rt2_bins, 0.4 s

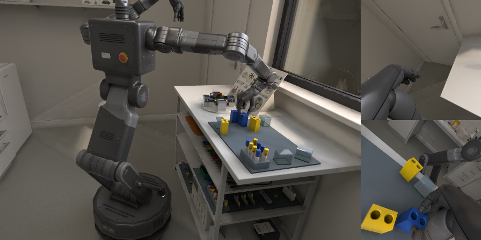R 166 -615 908, 0 0 -100, -63 78 0, 17, tips 15 24 124, 15 69 125, 7 43 74, -9 40 66, -21 39 60. L 499 -70 1339, 0 0 -100, -100 0 0, 96, tips 15 12 123, 21 -106 124, 4 -106 125, -13 -107 122, -28 -104 102. Base. Camera -1015 -754 1367, 84 36 -41, 41 -91 4

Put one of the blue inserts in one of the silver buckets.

0 128 128 128 128 128 128 224 128 130 127 128 125 127 128 128 128 127 128 128 128 128 127 128 128 128 128 128 128 0 128 128 128 128 128 128 128 128 128 128 128 128 128 128 128 128 128 128
